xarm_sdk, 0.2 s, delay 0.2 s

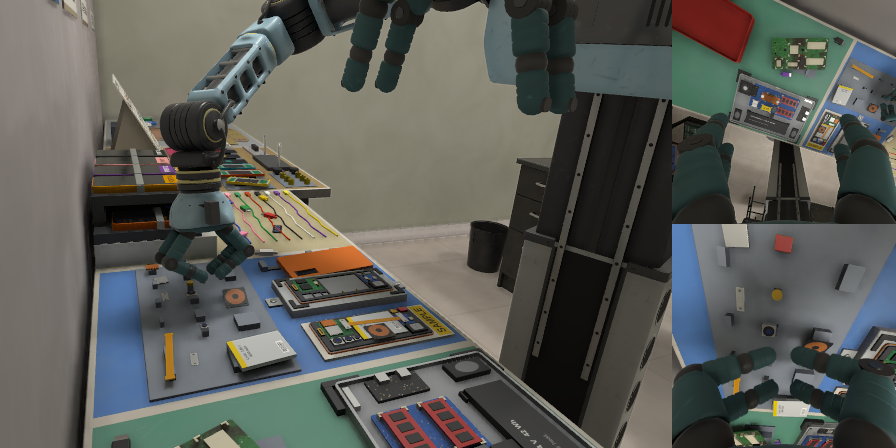R 409 -354 42, 3 18 -98, -98 18 1, 12, tips 19 -14 109, 19 14 109, -19 13 109, -19 -13 109. L 449 22 350, 0 0 -100, 0 -100 0, 112, tips 19 66 131, 19 -66 131, -19 -66 131, -19 66 131. Base. Camera 726 201 356, -68 -66 -32, -71 70 7
right.set_servo_cartesian([408.7, -353.7, 42.4, 179.6, 10.7, -100.3])
right.set_gripper_position(89)
right.move_thumb(18.6, -14.3, 109.2)
right.move_index(18.6, 13.6, 109.3)
right.move_middle(-18.6, 13.2, 108.8)
right.move_ring(-18.6, -13.2, 109.0)
left.set_servo_cartesian([448.7, 22.0, 350.0, -179.9, 0.0, 0.0])
left.set_gripper_position(850)
left.move_thumb(18.6, 66.1, 131.0)
left.move_index(18.6, -66.1, 131.0)
left.move_middle(-18.6, -66.1, 131.0)
left.move_ring(-18.6, 66.2, 131.0)
base.move(0.0, 0.0, 0.0)

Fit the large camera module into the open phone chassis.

right.set_servo_cartesian([427.1, -362.0, 30.7, 180.2, 9.9, -109.7])
right.move_thumb(18.6, -14.3, 109.1)
right.move_index(18.6, 13.5, 109.4)
right.move_middle(-18.6, 13.0, 108.7)
right.move_ring(-18.6, -13.3, 109.1)
left.set_servo_cartesian([448.8, 22.1, 350.0, -179.9, 0.0, 0.0])
base.move(-0.3, -0.1, 0.0)
